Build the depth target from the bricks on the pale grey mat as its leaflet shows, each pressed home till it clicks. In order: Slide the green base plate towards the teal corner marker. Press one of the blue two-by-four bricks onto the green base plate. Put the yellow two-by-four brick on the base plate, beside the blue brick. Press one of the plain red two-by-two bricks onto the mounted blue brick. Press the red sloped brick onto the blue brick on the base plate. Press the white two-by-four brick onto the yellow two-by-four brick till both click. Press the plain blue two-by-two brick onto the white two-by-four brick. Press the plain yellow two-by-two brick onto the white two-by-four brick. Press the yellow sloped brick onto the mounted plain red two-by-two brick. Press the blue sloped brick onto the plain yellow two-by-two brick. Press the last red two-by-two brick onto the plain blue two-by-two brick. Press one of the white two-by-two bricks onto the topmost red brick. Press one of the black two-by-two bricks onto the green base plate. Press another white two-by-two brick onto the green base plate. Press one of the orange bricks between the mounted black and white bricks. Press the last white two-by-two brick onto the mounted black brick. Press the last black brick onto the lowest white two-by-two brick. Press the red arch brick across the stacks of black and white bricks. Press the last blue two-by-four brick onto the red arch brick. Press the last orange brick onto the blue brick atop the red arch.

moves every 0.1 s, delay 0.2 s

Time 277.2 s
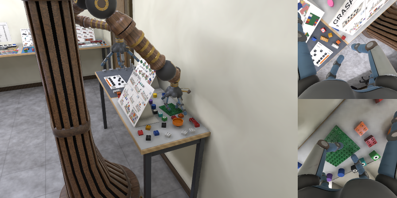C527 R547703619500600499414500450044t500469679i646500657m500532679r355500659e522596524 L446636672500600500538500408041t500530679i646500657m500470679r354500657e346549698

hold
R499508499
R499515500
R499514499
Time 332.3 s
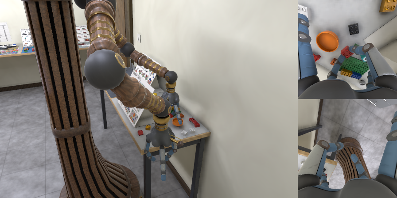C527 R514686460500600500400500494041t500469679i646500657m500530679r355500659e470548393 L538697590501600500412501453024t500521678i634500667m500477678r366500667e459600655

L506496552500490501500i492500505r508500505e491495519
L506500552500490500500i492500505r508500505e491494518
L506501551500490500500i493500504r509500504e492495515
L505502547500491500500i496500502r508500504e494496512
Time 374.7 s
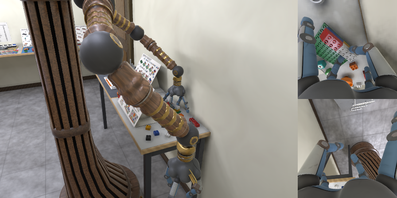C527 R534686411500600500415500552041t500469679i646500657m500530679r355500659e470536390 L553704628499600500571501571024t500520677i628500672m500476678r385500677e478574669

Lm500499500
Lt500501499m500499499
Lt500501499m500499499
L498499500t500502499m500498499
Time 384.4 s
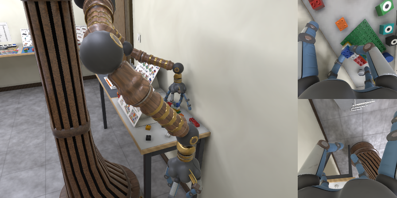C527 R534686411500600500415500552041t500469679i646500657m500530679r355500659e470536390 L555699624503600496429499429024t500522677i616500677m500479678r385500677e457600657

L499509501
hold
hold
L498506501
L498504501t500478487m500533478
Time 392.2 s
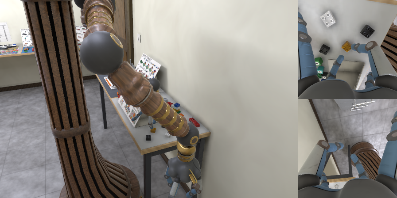C527 R534686411500600500415500552041t500469679i646500657m500530679r355500659e470536390 L508701557500600500473500404040t500530679i644500659m500470678r360500663e424623620

L500506500
L501513500
L500515500
L499514500t500497500i502500498m500502500
L498511501t500495500m500504500
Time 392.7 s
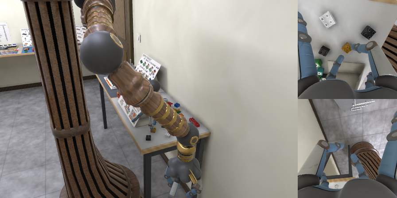C527 R534686411500600500415500552041t500469679i646500657m500530679r355500659e470536390 L508705557500600500473500404040t500530679i644500659m500470678r360500663e425623619

L498507501t500495500
L498503501t500495500m500504500
Lt500495500m500504500
Lt500495500m500504500
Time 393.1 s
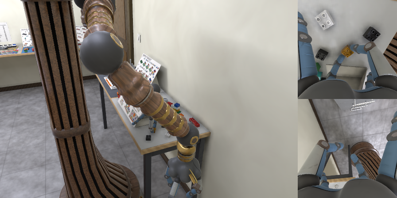C527 R534686411500600500415500552041t500469679i646500657m500530679r355500659e470536390 L508709557500600500473500404032t500525679i643500660m500473679r360500663e425623618

L499498501t500495497m500507496
L499491501t500484490i499500500m500525486r497500498e503499503
L499482500t500473481i496500504m500539472r501500501e504499504
L504475498500502500500t500470479i493500506m500542468r505500504e512497506
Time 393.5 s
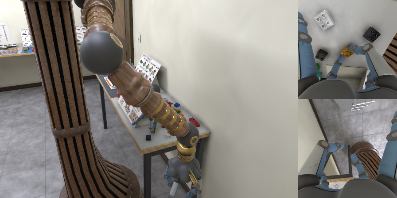C527 R534686411500600500415500552041t500469679i646500657m500530679r355500659e470536390 L508709557500600500473500404027t500522679i643500660m500475679r360500663e425623619

L511472496500505500500t500471480i493500505m500542469r508500506e526493511
L518477492500508500500t500472481i493500505r508500506e542488516
L524483490500509500500i493500505r506500504e549484513
L526486488499510500500i493500505r507500504e547483506
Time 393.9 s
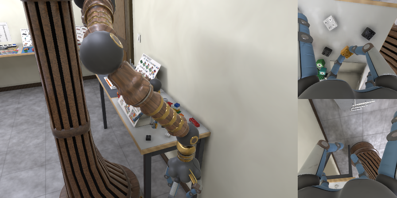C527 R534686411500600500415500552041t500469679i646500657m500530679r355500659e470536390 L512698555500600500468500405024t500520677i635500667m500476678r365500667e435620624

L528481492499511500500e543482504
L533471501499513500500i497500501r506500504e542480507
L532471517499513500500i501500499r507500504e532482514
L523485537499510500500e511491521
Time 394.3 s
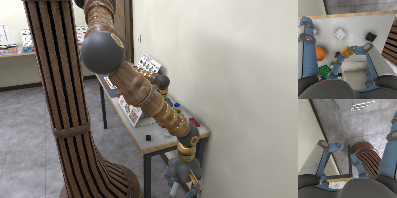C527 R534686411499600500415500552041t500469679i646500657m500530679r355500659e470536390 L525690551500600501452501412024t500520677i628500672m500476678r373500671e454612627

L516497552499506500500i496500502r503500501e496497525
L512503557499504500500i495500503r503500501e491498525
L510505557500504500500e492497524
L510505555501504500500i496500502r504500502e494496523
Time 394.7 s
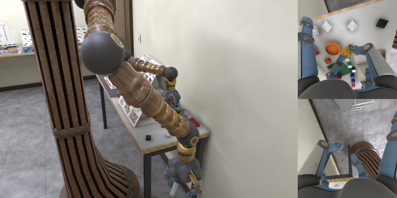C527 R534686411500600500415500552041t500469679i646500657m500530679r355500659e470536390 L536685569500600500441500419024t500520677i626500672m500476678r379500675e454610638

L511504555500503500500r504500502e496495522
L511504556500503500500e497493522
L511505557501504500500i498500501e499492522
L511505556501504500500e501491521
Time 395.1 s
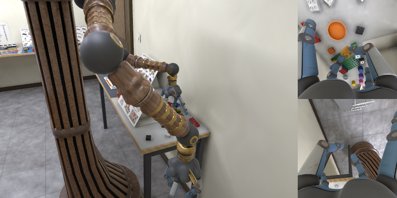C527 R534686411500600500415500552041t500469679i646500657m500530679r355500659e470536390 L541687597500600499435500424024t500520677i621500675m500476678r383500677e450608648

L510504554500504500500i497500501r501500500e502490519
L509503549500503500500e502490517
L508503542501502500500
L506505533500502500500i497500501
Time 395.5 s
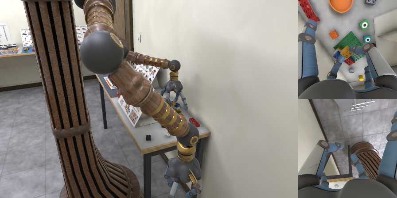C527 R534686411500600500415500552041t500469679i646500657m500530679r355500659e470536390 L546689618500600500431500427024t500520677i619500676m500476678r384500677e450604657

L503507523500502500500
L501510511
L499510502
L498507500
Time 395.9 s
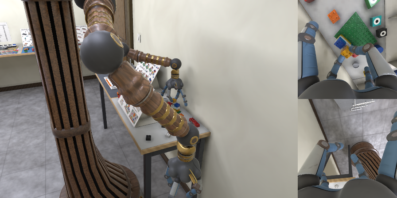C527 R534686411500600500415500552041t500469679i646500657m500530679r355500659e470536390 L549693631500600500429499430024t500520677i616500677m500476678r385500677e450603660

L499503500
hold
hold
hold
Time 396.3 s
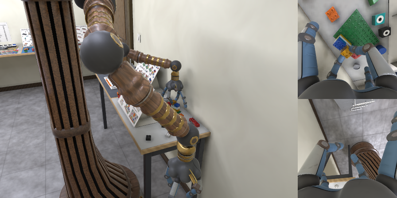C527 R534686411500600500415500552041t500469679i646500657m500530679r355500659e470536390 L549695631500600500429500430024t500520677i615500677m500476678r385500677e451603659

hold
hold
L499499500
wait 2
L500500499
L500501498500499499500
L499502498
L499503500
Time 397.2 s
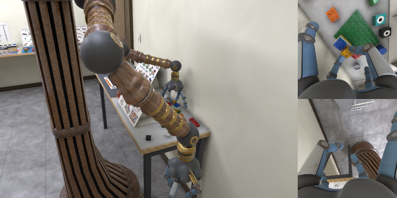C527 R534686411500600500415500552041t500469679i646500657m500530679r355500659e470536390 L549696630500600500429500429024t500520677i615500677m500476678r385500677e451603658

L499503501
L499503501
L499502500t500473482m499542469
L499501500
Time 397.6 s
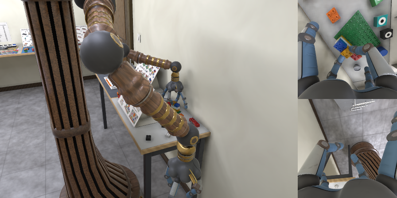C527 R534686411500600500415500552041t500469679i646500657m500530679r355500659e470536390 L549697630500600500430500429024t500520677i615500677m500476678r385500677e451604658

hold
hold
L498501500
L498502500500501500500
L498504500
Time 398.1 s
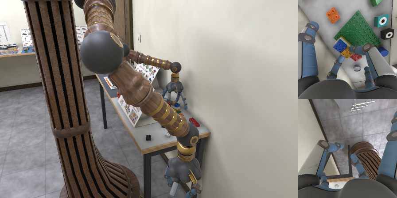C527 R534686411500600500415500552041t500469679i646500657m500530679r355500659e470536390 L549698630501600500430500429024t500520677i615500677m500476677r385500677e451604658

L498507500500500500500
L498509501e505498499
L498510501
L498510501
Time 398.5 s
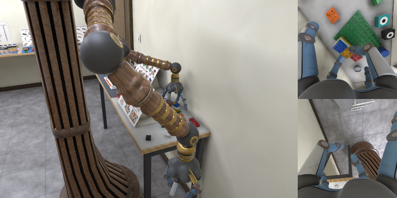C527 R534686411500600500415500552041t500469679i646500657m500530679r355500659e470536390 L549699630501600500429501429024t500520677i615500677m500476677r385500677e452603658

Lt500472481m500541471
hold
hold
L498507501
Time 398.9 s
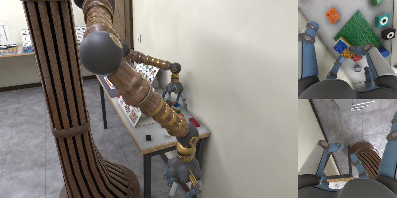C527 R534686411500600500415500552041t500469679i646500657m500530679r355500659e470536390 L549699630501600500429501430024t500520677i615500677m500477677r385500677e452603658

L498504500t500478487m500532480
L498502500t500492496m500512494
L498501501t500501500m500501500
Lt500501500m500499500
Lt500501500m500499500
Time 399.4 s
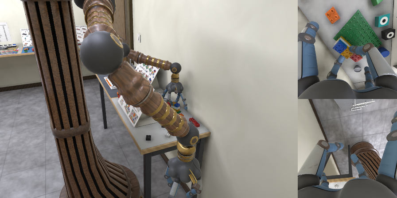C527 R534686411499600500415500552041t500469679i646500657m500530679r355500659e470536390 L549699630501600500429500429026t500521677i615500677m500476677r385500677e452603658

L498501500t500501499m500498499
L498498500t500502499m500498499
L498491501t500502499
L496482503500502500500m500499500
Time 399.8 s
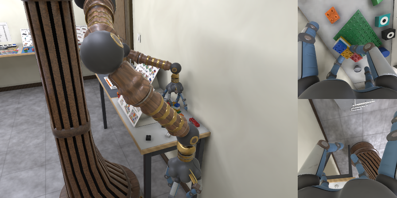C527 R534686411499600500415500552041t500469679i646500657m500530679r355500659e470536390 L549699630500600500429500429031t500524677i615500677m500473677r385500677e451603658

L489474508500507500500t500502500i504500498r496500498
L480469515500513500500t500503501i516500492m500499501r484500492e482496522
L471465523500519500500t500504502i521500489m500498502r479500488e475493530
L465463529500524501500i520500488r480500488e470490534
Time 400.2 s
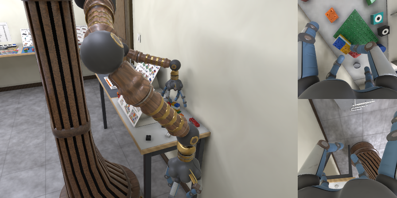C527 R534686411499600500415500552041t500469679i646500657m500530679r355500659e470536390 L546690632501600500424501435034t500526677i617500676m500472677r383500676e445603664

L463462530500526501500t500502501i513500490r485500489e470486536
L463461530500526502500i508500493r490500492e472481537
L463461529500526502500t500501500i505500496r494500495e473477537
L463461529499526502500i504500497e473474536
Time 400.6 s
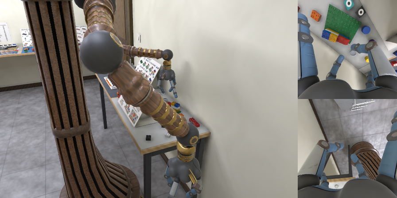C527 R534686411500600500415500552041t500469679i646500657m500530679r355500659e470536390 L532674644502600501406503467039t500529679i639500664m500470679r359500662e430597680

L463461530499526502500r496500496e473471535
L463461530500526502500i505500496e472467534
L463461530500526502500i505500496m500499500
L462462530499526502500
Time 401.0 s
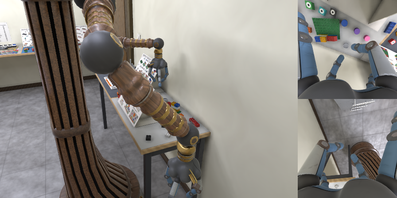C527 R534686411500600500415500552041t500469679i646500657m500530679r355500659e470536390 L516656657502600500400502507040t500530679i642500661m500470679r355500659e415585695

L462467531499527502500
L462476533500528501500
L464501534500527501500
L466526535500526501500
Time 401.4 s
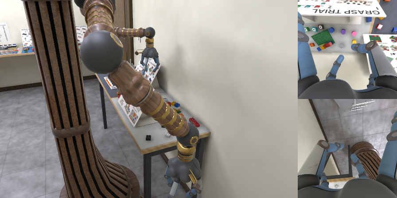C527 R534686411500600500415500552041t500469679i646500657m500530679r355500659e470536390 L500641670501600500411501546041t500530679i646500658m500469679r354500657e398569707

L469538535500525501500
L470540534500524501500
L471541533500523500500
L471541532500523500500
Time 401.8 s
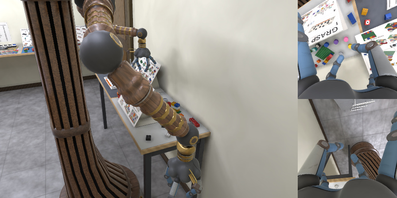C527 R534686411500600500415500552041t500469679i646500657m500530679r355500659e470536390 L485652685500600500437500578041t500530679i646500657m500469679r354500657e384563708

L470541532500523500500
L470541532500523500500
L470540533500523499500
L471540531501523499500
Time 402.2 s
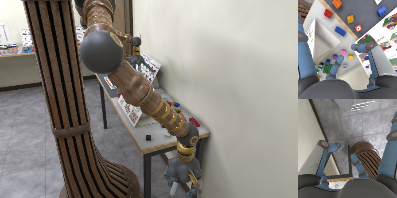C527 R534686411500600500415500552041t500469679i646500657m500530679r355500659e470536390 L473672700500600499469501595041t500530679i646500657m500469679r354500657e377559708

L473539523501520500500
L475537513501516500500
L480532501501511499500
L485525493501507499500
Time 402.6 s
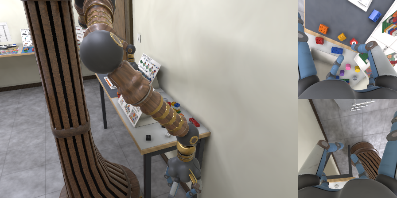C527 R534686411500600500415500552041t500469679i646500657m500530679r355500659e470536390 L459692712500600499505501600041t500530679i646500657m500469679r354500657e375560707

L489517491500503500500
L493510494500501500500
L496505497
hold
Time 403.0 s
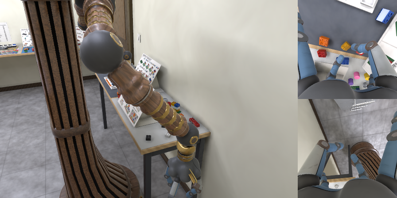C527 R534686411500600500415500552041t500469679i646500657m500530679r355500659e470536390 L455700709500600499511501599041t500530679i646500657m500469679r354500657e374564705

hold
hold
L500506500500501500500
L500513500
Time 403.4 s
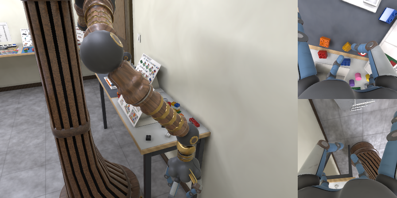C527 R534686411500600500415500552041t500469679i646500657m500530679r355500659e470536390 L454701709500600500512500599041t500530679i646500657m500469679r354500657e374564705

L499516499
L499514500t500498500m500503500
L499511500t500496500m500505500
L499507500t500496500m500505500
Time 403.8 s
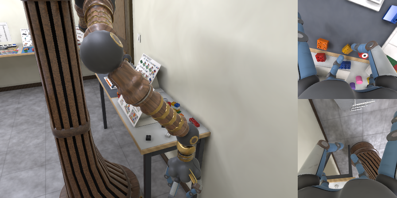C527 R534686411500600500415500552041t500469679i646500657m500530679r355500659e470536390 L454707709500600500513500599040t500530679i646500657m500470679r354500657e376568704

L499503500t500496500m500505500
Lt500496500m500505500
Lt500496500m500505500
L500498500t500500499m500502499
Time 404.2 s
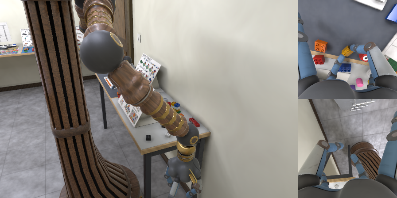C527 R534686411500600500415500552041t500469679i646500657m500530679r355500659e470536390 L454709709500600500513500599030t500525679i646500657m500475679r354500657e377569703

L500491500t500489494i496500503m500518490r503500503
L500483500t500477486i493500506m500534477r507500506
L503473499500499500500t500469479i492500506m500543467r508500506
L509465496500497500500t500470480i492500506m500541469r508500506
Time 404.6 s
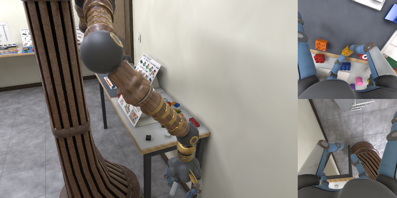C527 R534686411500600500415500552041t500469679i646500657m500530679r355500659e470536390 L455704709500600500512500599025t500523678i642500661m500478678r358500661e376567704

L517458493500493500500i492500506r508500506
L524455490499491500500i492500505r508500505
L528454489499490501500i492500505r508500505
L529454488500489501500i492500505r508500505
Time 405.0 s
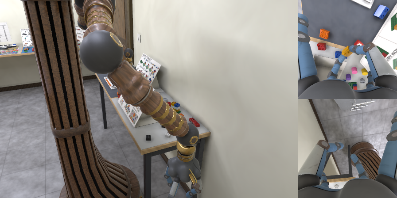C527 R534686411500600500415500552041t500469679i646500657m500530679r355500659e470536390 L462687706501600500503500600024t500522677i633500667m500478678r367500667e375559707

L530454488500489500500i492500505r508500505
L529454487499489500500i492500505r508500505
L529455483499486500500i491500504r509500504e519492508
L530457479499483500500i493500504r508500504e522495507
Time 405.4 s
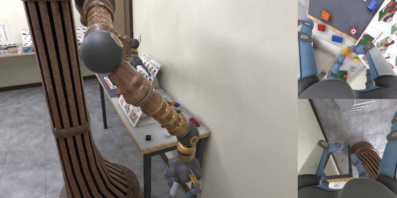C527 R534686411499600500415500552041t500469679i646500657m500530679r355500659e470536390 L477664700500600500483500599024t500522677i623500674m500478678r377500674e380555711

L529460474500480500500
L528463470500477500500
L528467466499474500500i498500501
L528472464499472500500
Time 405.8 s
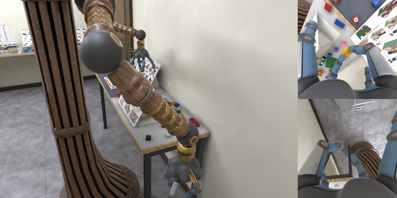C527 R534686411500600500415500552041t500469679i646500657m500530679r355500659e470536390 L488649689500600501457499590024t500522677i617500677m500478678r384500677e389555713

L528483464500471500500
L528495466500471500500
L528510469499471500500e536528486
L528522471499471500500
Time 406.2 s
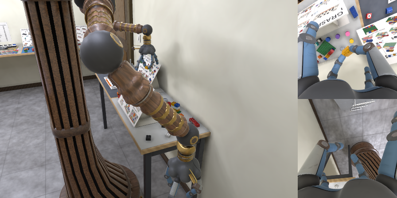C527 R534686411499600500415500552041t500469679i646500657m500530679r355500659e470536390 L501641674500600501422500563024t500522677i616500677m500478678r384500677e403564710

L529530472500471500500
L528535473500471499500
L528537474500472499500
L528537475501472499500
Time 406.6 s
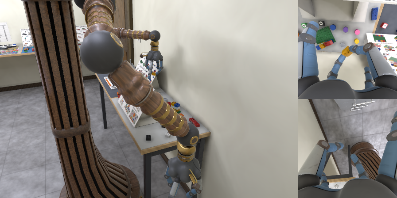C527 R534686411499600500415500552041t500469679i646500657m500530679r355500659e470536390 L515653661499600500402499522024t500522677i616500677m500478678r384500677e418579700

L528537474501471499500
L529537474500471498500
L529537475501471498500e526524465
L528537475501472498500e527520465
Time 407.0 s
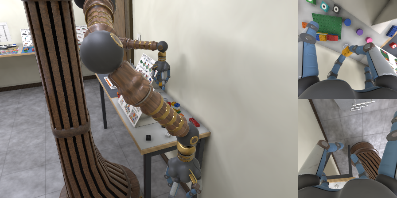C527 R534686411499600500415500552041t500469679i646500657m500530679r355500659e470536390 L528670650499600499403499477024t500522677i616500677m500478678r384500677e430594684

L526534477500474498500e524518466
L522531479500477498500e521514469
L517527484501481498500e518509475
L513522489501486498500
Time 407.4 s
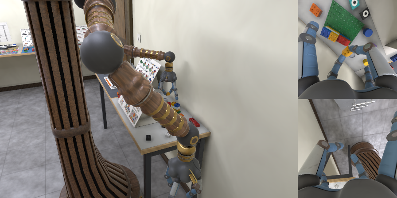C527 R534686411499600500415500552041t500469679i646500657m500530679r355500659e470536390 L540686639499600499420498440024t500522677i616500677m500478678r384500677e441601669

L507517494500493498500
L502512499500498498500
L500508501
L499504501500500499500
